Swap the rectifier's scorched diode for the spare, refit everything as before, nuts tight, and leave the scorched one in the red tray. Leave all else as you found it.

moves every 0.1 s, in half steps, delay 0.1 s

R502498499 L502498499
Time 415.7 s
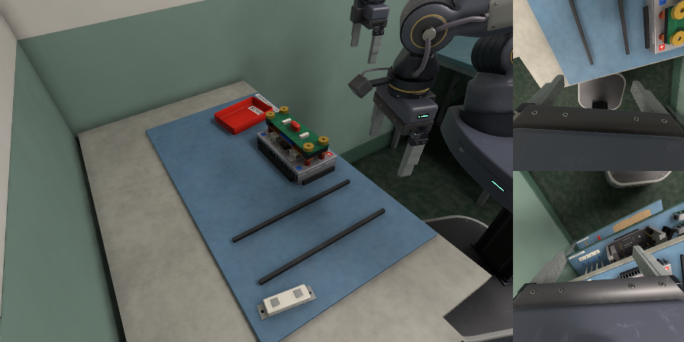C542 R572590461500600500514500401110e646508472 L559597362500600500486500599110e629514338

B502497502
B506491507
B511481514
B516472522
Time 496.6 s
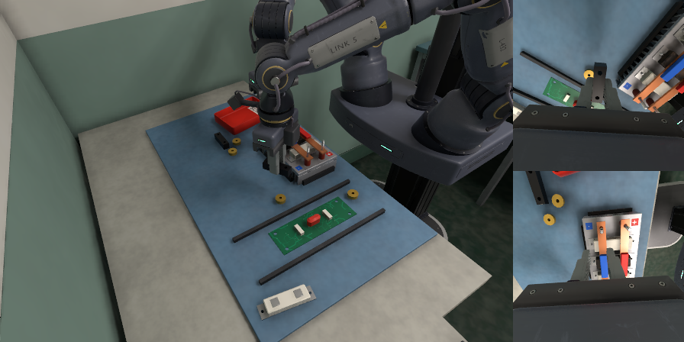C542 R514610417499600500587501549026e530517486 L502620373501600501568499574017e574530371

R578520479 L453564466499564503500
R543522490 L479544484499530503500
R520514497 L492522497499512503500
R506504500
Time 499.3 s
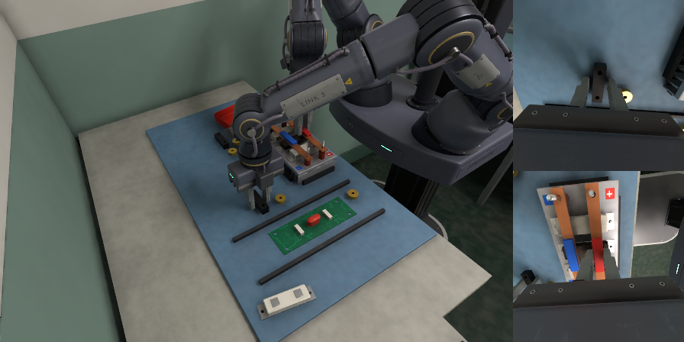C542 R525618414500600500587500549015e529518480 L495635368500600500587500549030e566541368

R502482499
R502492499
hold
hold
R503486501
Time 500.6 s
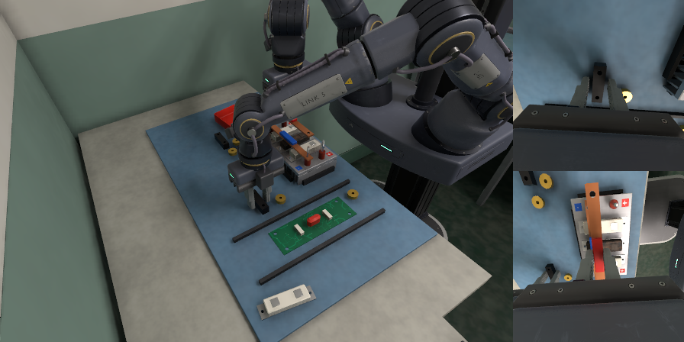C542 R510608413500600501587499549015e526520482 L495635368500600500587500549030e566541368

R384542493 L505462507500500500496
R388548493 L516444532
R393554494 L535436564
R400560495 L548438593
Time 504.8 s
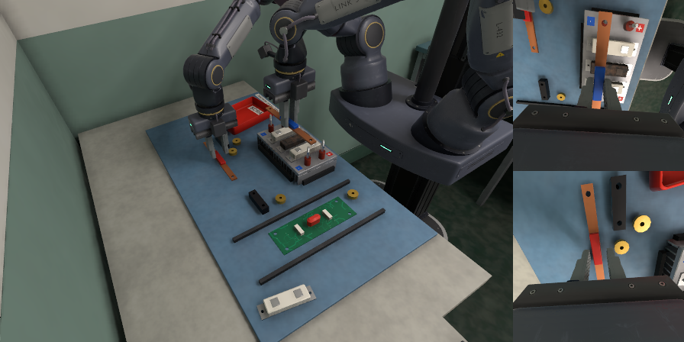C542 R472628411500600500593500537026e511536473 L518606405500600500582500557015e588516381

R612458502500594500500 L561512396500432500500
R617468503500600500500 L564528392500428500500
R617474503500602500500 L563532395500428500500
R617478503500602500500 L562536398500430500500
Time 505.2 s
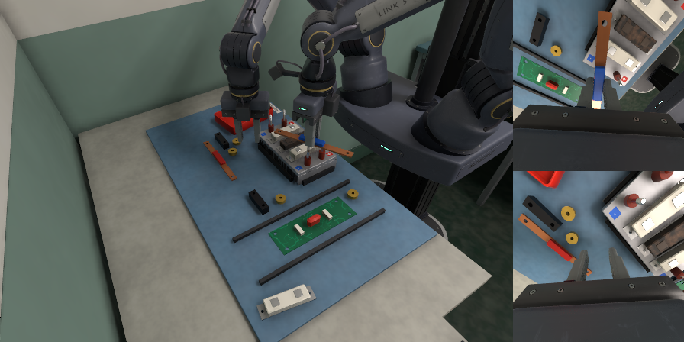C542 R497619411500600500595500467033e526521474 L530610382500600500543500590015e600512375

R612484502499596498500 L560540398499432498500
R589494505501578497500 L560544398499432498500
R562502504501554497500 L561546400500432500500
R532504501500528500500 L559552403498432501500
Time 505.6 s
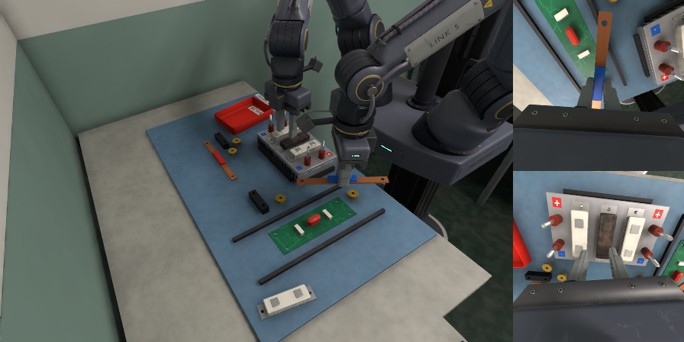C542 R518617411500600500556500417033e537514473 L543619359500600501491499600015e604512369

R511500500500510500500 L554552411498438501500
L537544439500458500500e481514484
L521534466500476500500
L510516486497490499500
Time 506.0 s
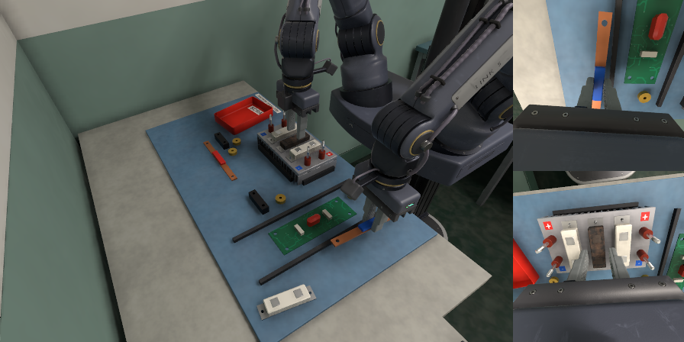C542 R521618411500600500549500413033e537514473 L553630343500600501453499588015e602515365

hold
hold
hold
hold
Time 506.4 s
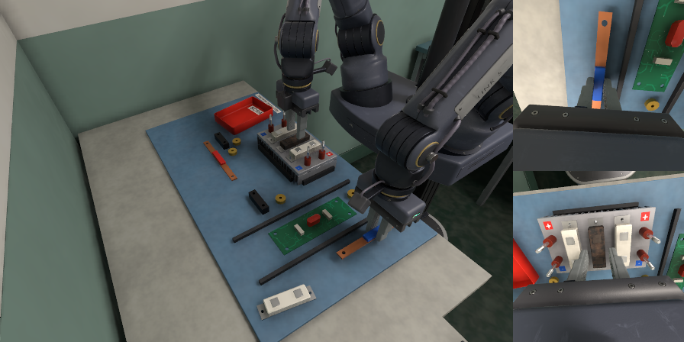C542 R521618411500600500549500413033e537514473 L554632341500600500451500587015e601515365

hold
L499498503
L500498504
hold
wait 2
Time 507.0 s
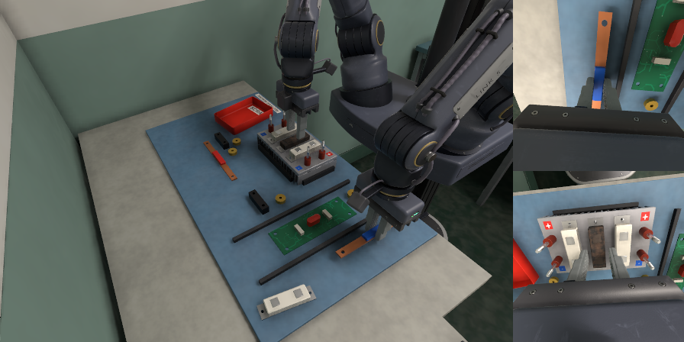C542 R521618411500600500549500413033e537514473 L554632342500600500451500587015e601515366

R501508502 L501510502
R501520502 L501520502
R501528502 L500518500
R501528502 L503510501501500502511
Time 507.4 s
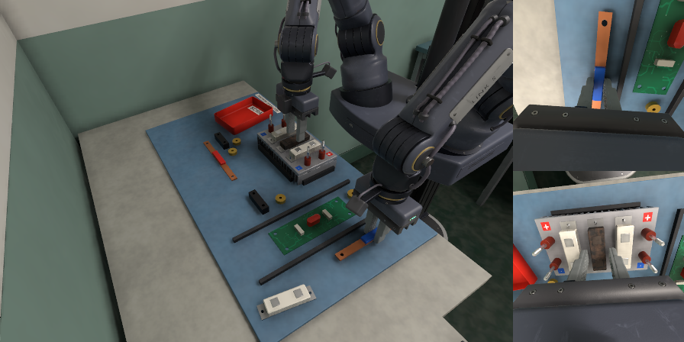C542 R520621411500600500549500413033e536515471 L553635342500600500451500587015e599517365

R501520502 L503504501
R503510501 L501500502500500500500
L501498502
hold
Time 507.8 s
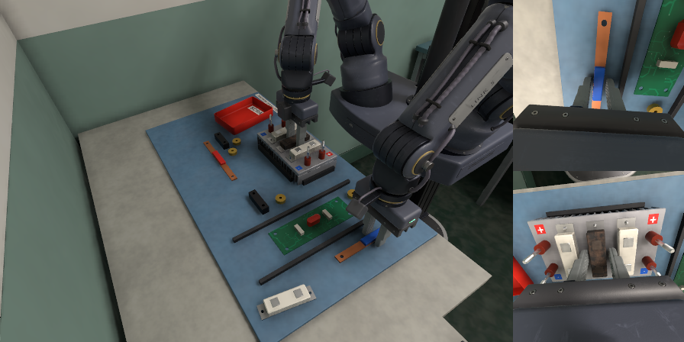C542 R521625411500600500549500413033e535516470 L553636342500600500451500587026e599517364

R501498502500500500467
hold
hold
hold
hold
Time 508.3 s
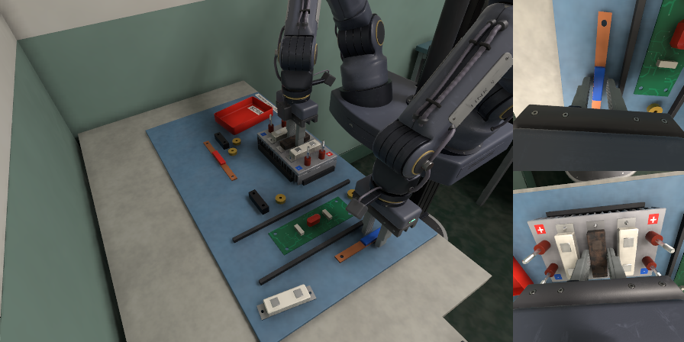C542 R520624411500600500549500413025e535516470 L553636342500600500451500587026e599517364

hold
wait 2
R501488502 L501484502
R501476502 L497468499500500500507
R503466501 L474458482500504500500
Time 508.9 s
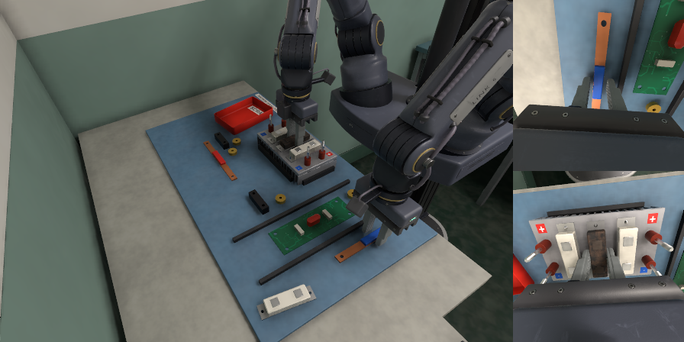C542 R520622411500600500549500413025e536515471 L553632341500600500451500587026e601516365

R501460502 L445458463500506500500
R490442514500498500500 L419468445500508500500
R479430534 L402480434500512500500
R458446565500496500500 L397490432500512500500
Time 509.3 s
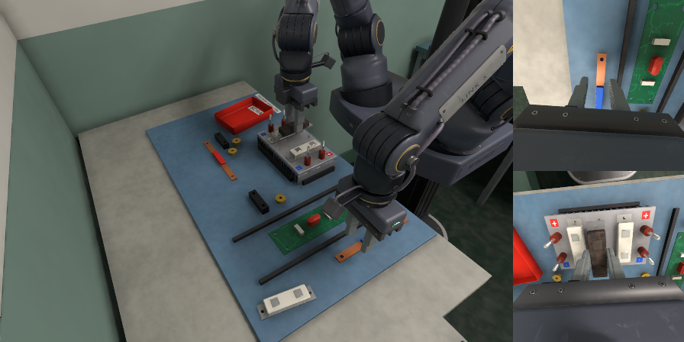C542 R518610415500600500550500413025e539512479 L536625330500600501457500590033e592522361

R440472591500492500500 L397496432498512501500
R438496601500492500500 L400500433498512501500
R439512598500492500500 L406504437499510503500
R438526596500492500500 L424510447499508503500
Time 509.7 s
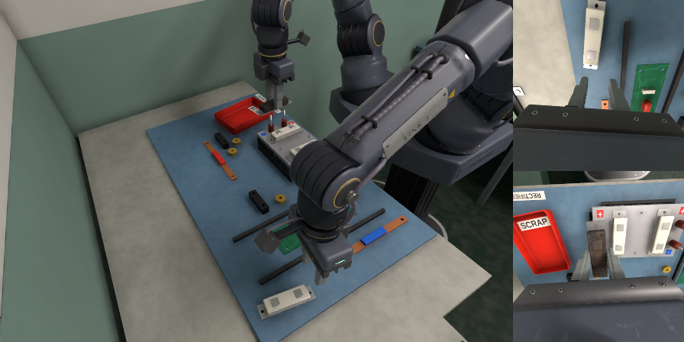C542 R505608435500600500555499417025e542510493 L514625316500600501465500594033e576539354

R436536597500492500500 L445512463498506501500
R437546599503492501500 L471508479
R443552592503492501500 L491502493
R460548569501494502500
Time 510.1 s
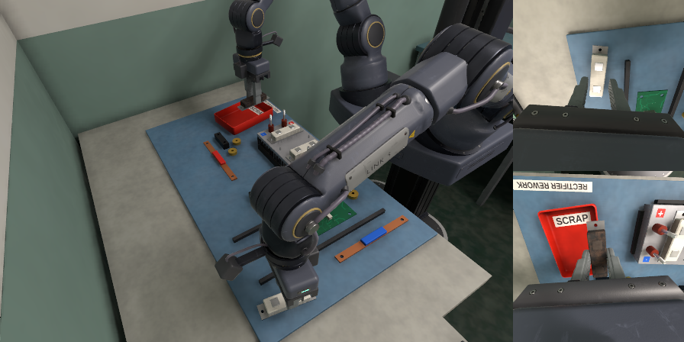C542 R491618456501600500560500420025e538513498 L506628310501600500468500595033e570550352

R475538542
R491520516500498500500
hold
hold
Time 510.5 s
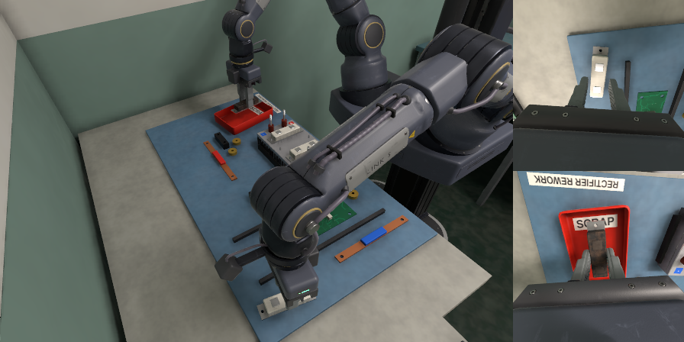C542 R487624462500600500561500421025e535514498 L506628310500600500467500595033e570550352

hold
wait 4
R499520498 L504508499
R499540496 L504520499
R499538498 L503528501
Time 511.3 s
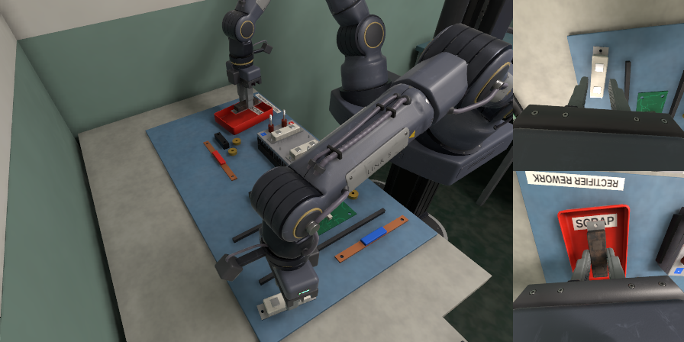C542 R487627461500600500561500421025e532516496 L506629310500600500467500595033e570551352

R502528499 L503528501
R503516501 L503518501
R503510501 L503510501
hold
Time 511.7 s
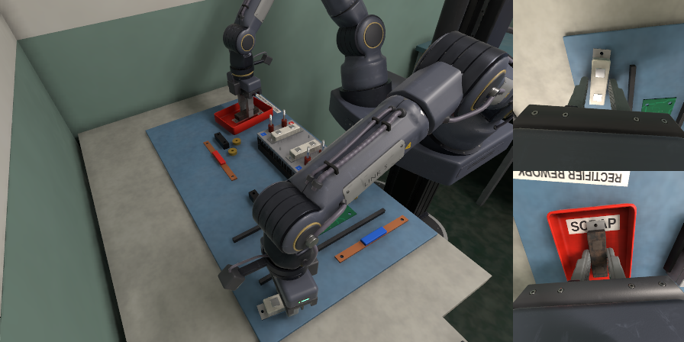C542 R487633461501600500561500421025e529518495 L506634310500600500467500595033e569552351

hold
R500498500501500502510 L503498501501500502467
R500498500501500502508
hold
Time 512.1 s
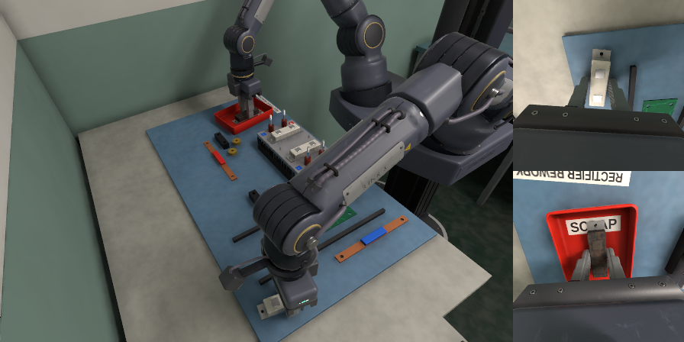C542 R487633461500600500561500421025e529518494 L507635310500600500467500595033e570552351

hold
hold
hold
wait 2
R503476501 L500486500
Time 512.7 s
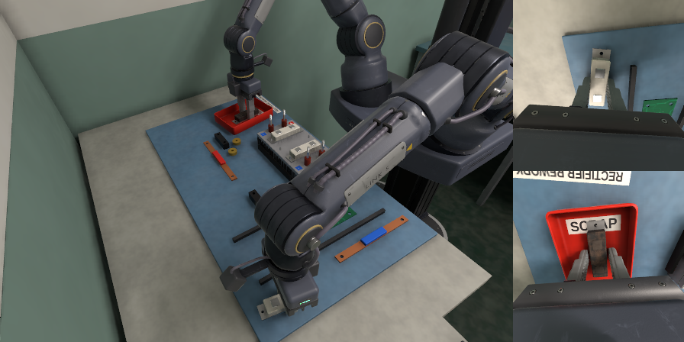C542 R487633461500600500561500421033e529518494 L507635310500600500467500595025e570552351

R500454496500496500493 L500472500
R491456469500476500500 L503462501
R480470441500452500500 L505456507
R469486411499428498500 L506452532
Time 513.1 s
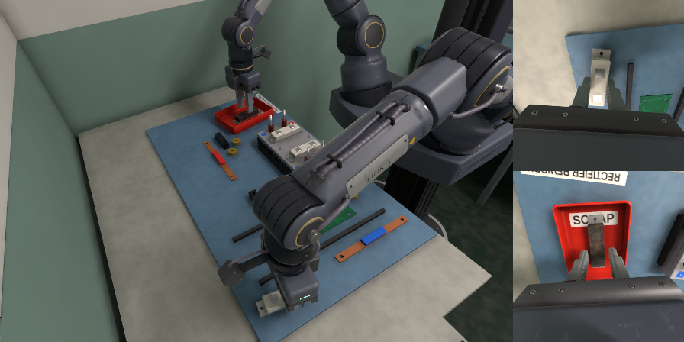C542 R485626456500600500571500430027e530517494 L507629310499600500467500595025e571549352

R461496393500414500500e441542456 L510452567499498498500
R460502389500410500500 L514452593499494498500
R459506387500406500500 L517452611500494500500
R461512386498406501500 L517456618500494500500
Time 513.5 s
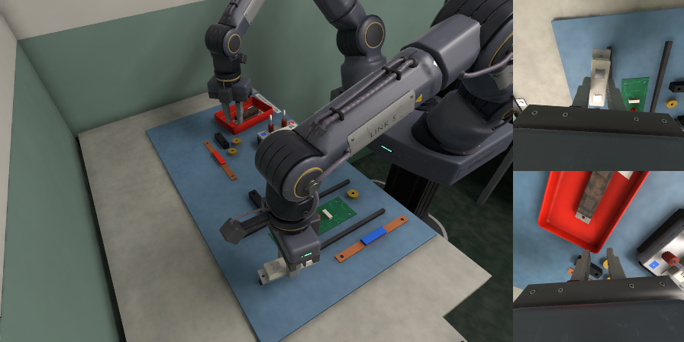C542 R476625433501600501599499487026e517527483 L509619326500600499465500594025e576533362

R463516392498412501500 L517460620502494499500
R471518417498434501500 L517464620502494499500
R482518447499456503500 L517468618502494499500
R492512473499476503500 L517470624500494500500
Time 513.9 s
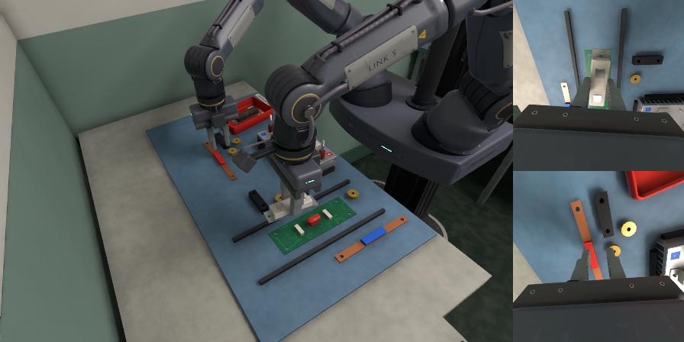C542 R469628414501600500592499539026e510538473 L512612348500600500461500592025e582523371

R499502492 L517474624500494500500
L518480621502494499500
L517486620502494499500
L516496620500494500500
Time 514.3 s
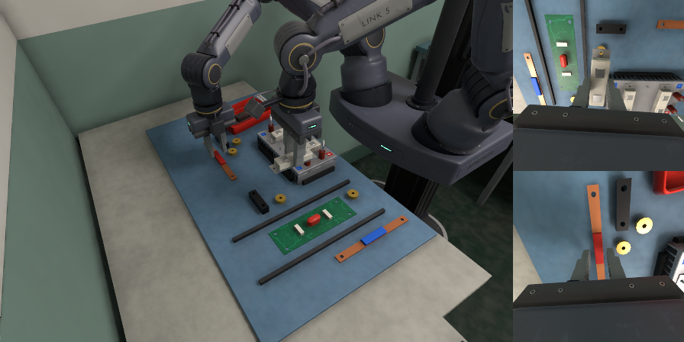C542 R468630410500600500587500549026e509540470 L516606379500600500456500590025e588514384

L517506624500494500500
L518526615502494499500
L514544599502494499500
L510550565
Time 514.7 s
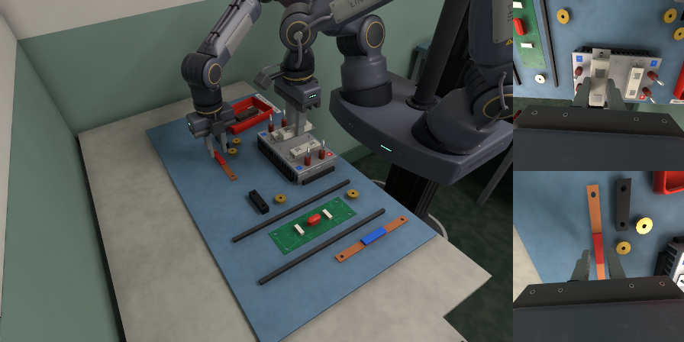C542 R468630410500600500587500549026e509540470 L520610405500600500452500588025e587514395

L506546532
L504532511501500502500
L503516501
L502506499
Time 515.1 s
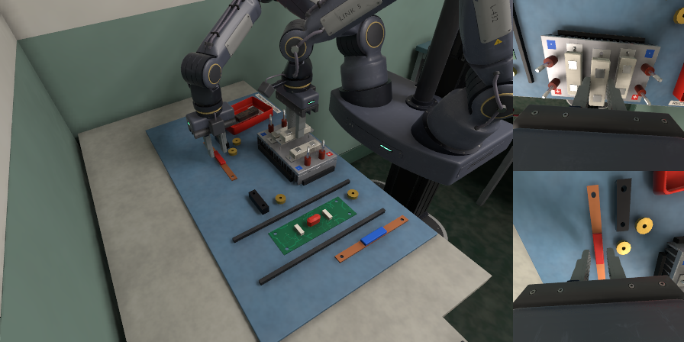C542 R468630410500600500587500549026e509540470 L520619411500600500451500587025e584515397

hold
hold
R503508501 L503506501
R503518501 L503514501
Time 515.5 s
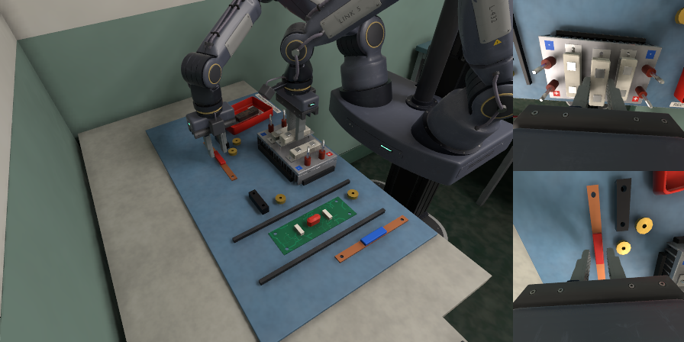C542 R468630410500600500587500549026e509540470 L520619411500600500451500587025e583515397

R503522501 L503516501
R501520502 L502512499
R501514502 L502510499
R503508501500498500474 L502510499
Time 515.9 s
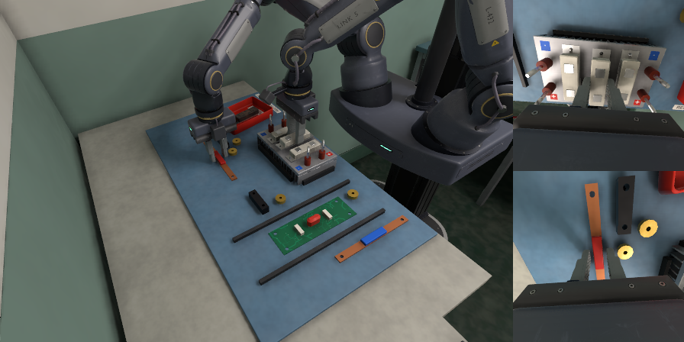C542 R468635411500600500587500549026e508542469 L520623411500600500451500587025e581517398

L504506500
R502500499500500500500 L503502501
R502498499 L502500499
hold
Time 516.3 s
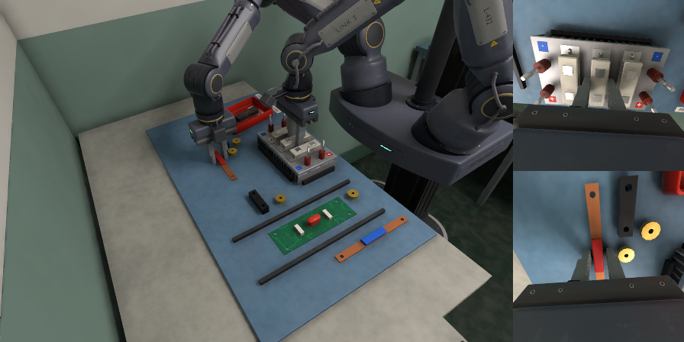C542 R468636411500600500587500549016e507543469 L520625411500600500451500587025e581517398

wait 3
L502500499500500500510
L502500499500500500508
hold
hold
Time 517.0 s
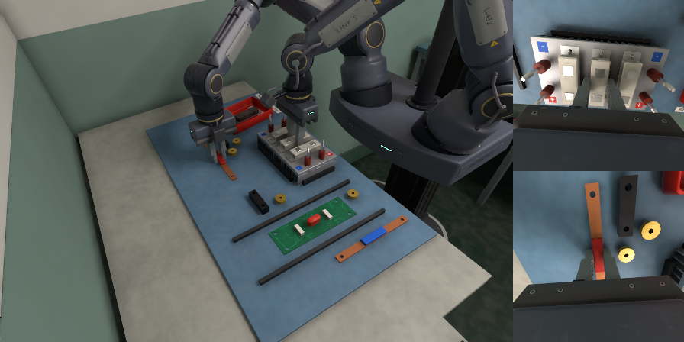C542 R468636411500600500587500549015e507543469 L520625411500600500451500587034e581517398

R502492499 L503498501
R502484499
R513464501 L503488501
R530438501 L502470499
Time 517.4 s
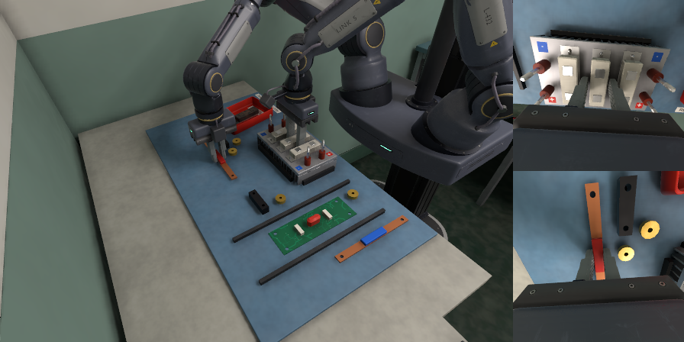C542 R468634411500600500587500549015e509541470 L521624411500600500451500587033e581517398

R555422503 L508450488500500500493
R583422505 L517432470
R603434506 L530436439
R609444506 L548458407
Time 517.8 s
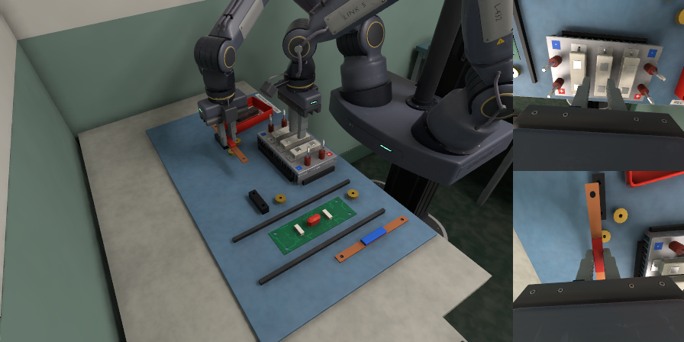C542 R482618411500600500587500549015e518527476 L522613407499600500451500587026e590512393

R614454506 L557484386
R616462507 L558504382
R619470509 L559518379
R614480508 L557526386
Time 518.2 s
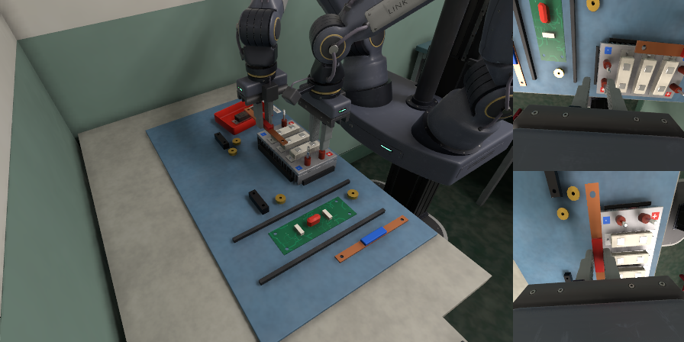C542 R507609413499600500587501549015e530517482 L534611382500600500451499587026e601509381

R596492506 L557532386
R564506506 L557540386
R531512503 L552546395
R513506499 L551554397
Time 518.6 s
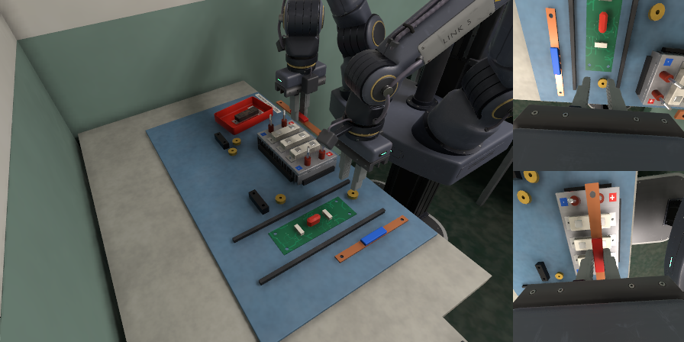C542 R524609414500600500587500549015e535514483 L546619357500600501451499587026e605511372

R504500500 L540552421
L527544451
L512524481
L505508496
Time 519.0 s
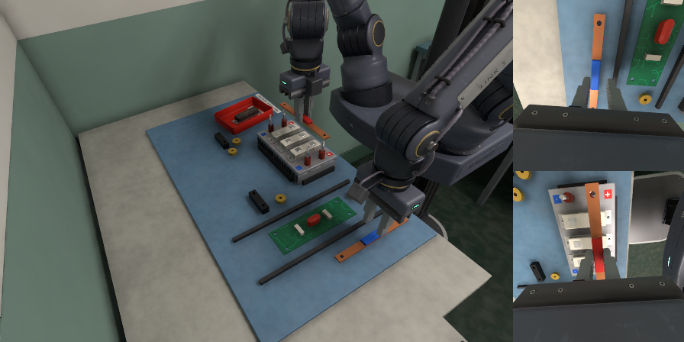C542 R525609414500600500587500549015e535514483 L554629342500600501451499587026e603515365

L500500500
hold
hold
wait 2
L499498503
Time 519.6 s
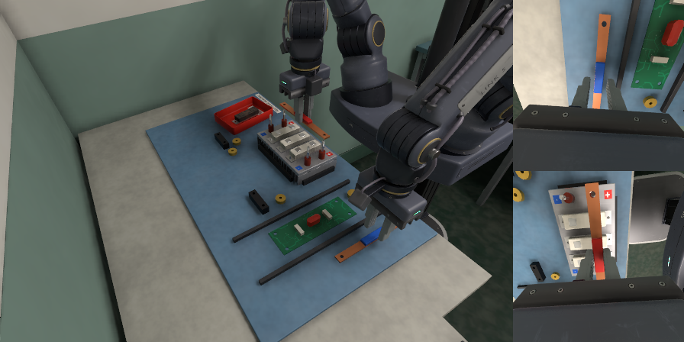C542 R525609414500600500587500549015e535514483 L554630341500600500451500587026e603515365

hold
hold
hold
R501506502 L503508501
R501516502 L503518501
